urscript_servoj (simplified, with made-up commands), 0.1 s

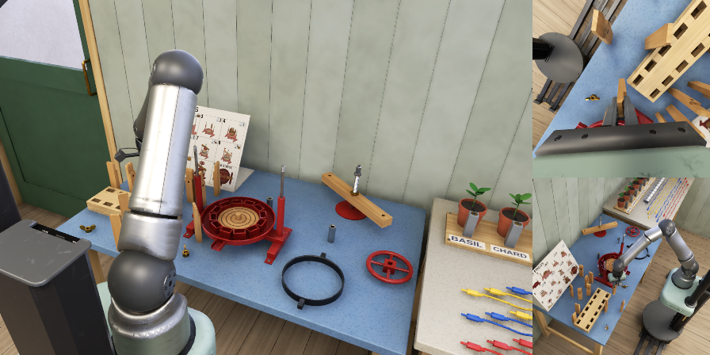R joints -9 36 35 106 -27 48 -75, 448 294 164, 0 0 -100, 73 68 0, 9. Torso joints 504. Base. Camera -349 -397 832, 79 33 -51, 40 -92 2
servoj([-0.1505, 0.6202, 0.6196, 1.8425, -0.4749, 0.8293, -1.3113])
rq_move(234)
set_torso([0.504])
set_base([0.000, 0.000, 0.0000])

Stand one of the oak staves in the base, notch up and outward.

servoj([-0.0792, 0.5229, 0.6692, 1.8190, -0.3947, 0.9353, -1.3644])
rq_move(255)
